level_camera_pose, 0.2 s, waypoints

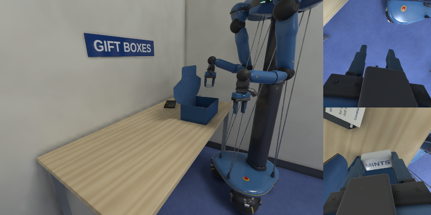R 436 254 1410, -3 99 12, 100 4 -7, 59. L 476 335 893, 0 100 0, 99 0 17, 44. Base. Camera 471, -1 31 95, 100 4 0
R609563602497599512600504493059 L619584473500600500599500517044 B500500500

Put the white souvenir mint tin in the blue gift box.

R610564594497600507600502508048
